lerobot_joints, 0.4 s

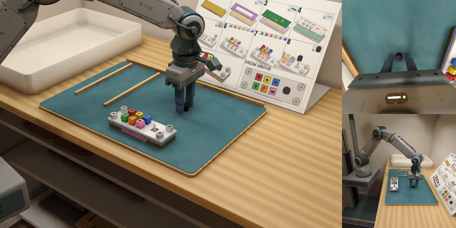R joints 24 37 2 84 -2 60 -122, 592 -223 807, -1 1 -100, -98 -18 1, 34. Torso joints 345. Camera -167 -991 1428, 58 63 -52, 73 -68 0
{"j1.pos": 24.3, "j2.pos": 36.9, "j3.pos": 2.3, "j4.pos": 83.6, "j5.pos": -1.5, "j6.pos": 60.2, "j7.pos": -121.9, "grip.pos": 31, "t1.pos": 344.5}

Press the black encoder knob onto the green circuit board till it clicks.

{"j1.pos": 24.3, "j2.pos": 37.0, "j3.pos": 2.3, "j4.pos": 83.5, "j5.pos": -1.5, "j6.pos": 60.2, "j7.pos": -121.9, "grip.pos": 8, "t1.pos": 344.6}
